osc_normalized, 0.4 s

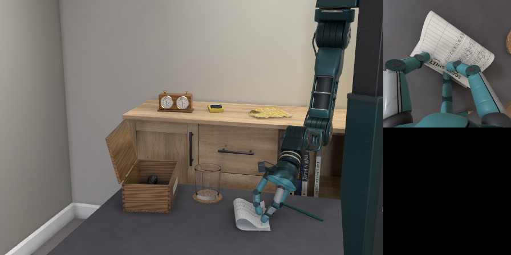R -70 506 19, 23 43 -88, 77 -62 -10, 25, tips 0 -46 152, 5 3 150, -9 5 153. Camera -918 1480 596, 74 -62 -25, -64 -77 0

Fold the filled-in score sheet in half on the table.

[-0.006, 0.019, 0.000, -0.150, -0.125, 0.045, 0.86, 0.000, 0.000, 0.000, 0.000, 0.000, 0.000, 0.020, -0.013, -0.012]
